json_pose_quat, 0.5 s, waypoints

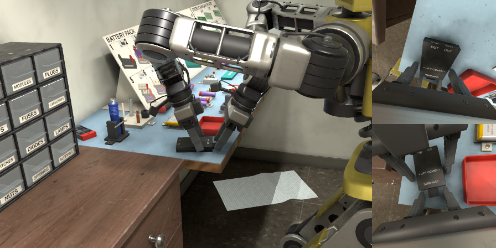R 350 35 15, 44 23 -87, 47 -88 0, 45. L 398 61 22, -30 -16 -94, 47 -88 0, 76. Base. Camera -126 943 488, 50 -78 -37, -85 -52 -5
{"right": {"position": [0.350, 0.035, 0.015], "rotation": [0.061, -0.937, -0.235, -0.250], "gripper": 0.045}, "left": {"position": [0.398, 0.061, 0.022], "rotation": [0.043, 0.956, 0.239, -0.167], "gripper": 0.076}, "base": [0.000, 0.000, 0.000]}

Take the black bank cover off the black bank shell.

{"right": {"position": [0.352, 0.036, 0.013], "rotation": [0.064, -0.937, -0.234, -0.250], "gripper": 0.010}, "left": {"position": [0.398, 0.061, 0.021], "rotation": [0.044, 0.955, 0.239, -0.171], "gripper": 0.037}}
